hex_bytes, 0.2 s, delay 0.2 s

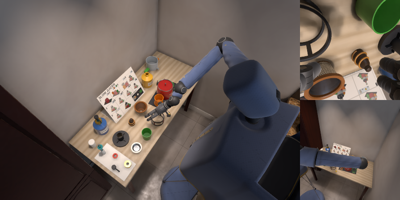R 7 1263 703, -60 80 0, -58 -44 -69, 90, tips 0 -57 176, 15 55 178, -15 55 178. Base. Camera 1418, 0 83 56, 100 0 0

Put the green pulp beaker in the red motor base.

8B18AF8417CE940B50686800800800800800800800800800800800800
